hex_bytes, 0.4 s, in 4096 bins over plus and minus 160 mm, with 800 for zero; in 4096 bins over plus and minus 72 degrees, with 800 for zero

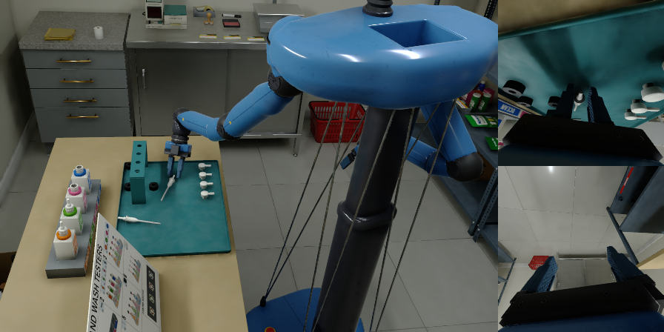R 479 1031 1510, -22 85 47, -90 0 -43, 94. L -215 1135 1510, -11 86 -50, 98 0 -21, 28. Base. Camera 1160, 4 58 81, 100 -7 0

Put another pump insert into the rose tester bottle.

800800800800800800000800800800800800800FFF800800800
